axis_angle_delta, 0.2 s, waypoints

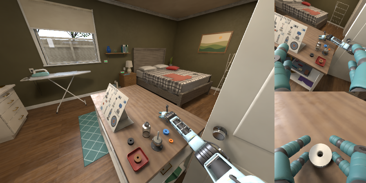R 663 -574 830, 72 -41 -56, -49 -87 0, 33, tips 19 -25 130, 19 24 130, -19 28 131, -19 -28 131. L 379 182 1261, 41 -87 -27, -83 -48 28, 112, tips 19 66 131, 19 -66 131, -19 -66 131, -19 66 131. Base. Camera 137 -40 1398, 82 -39 -42, -43 -90 0

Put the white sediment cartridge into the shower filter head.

right gripper: 0.0; thumb: 0.0 0.8 -0.3; index: 0.0 -1.2 -0.5; middle: 0.0 -1.6 -0.5; ring: 0.0 1.6 -0.5
left position: 0.0 0.0 0.0; rotation: -0.55 -0.82 0.15 0.1
